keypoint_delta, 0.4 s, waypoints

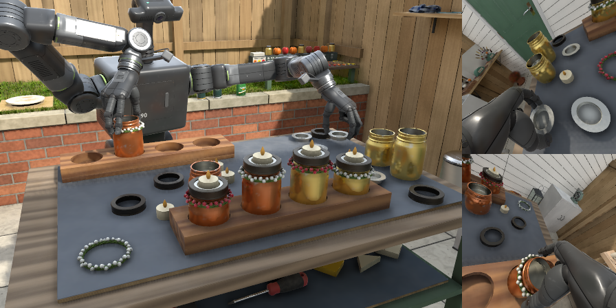R -275 302 1004, 0 100 -2, -30 -2 -95, 96, tips 15 -11 123, 23 103 125, 7 105 125, -10 40 66, -22 39 59. L 332 377 1162, 1 100 -1, -80 1 60, 58, tips 15 -11 124, 24 -84 125, 6 -84 125, -10 -41 61, -22 -40 55. Base. Camera 1290, 0 36 93, 100 0 0

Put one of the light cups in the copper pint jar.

R500475499t500499500i500502500m500500500r500500500l500500500 L382466470520500499478501497t500495500i500501500m500503499r500500500l500500500 B500500500
